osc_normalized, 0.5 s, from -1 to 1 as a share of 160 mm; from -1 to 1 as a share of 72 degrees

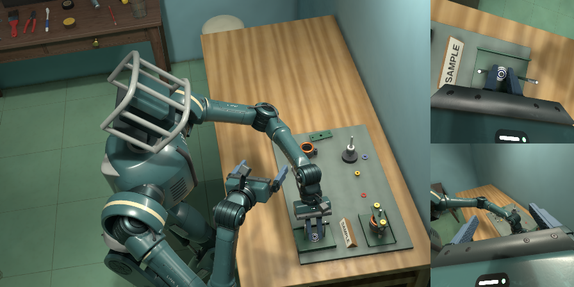R 385 -50 431, 22 94 -25, 96 -17 21, 110. L 527 9 40, 17 -48 -86, -93 -35 1, 20. Base. Camera 596 -992 1635, -22 63 -75, 97 23 -10

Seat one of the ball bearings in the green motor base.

[0.000, 0.000, 0.000, 0.000, 0.000, 0.000, -1.00, 0.000, 0.000, 0.000, 0.000, 0.000, 0.000, 0.37, 0.000, 0.000, 0.000]
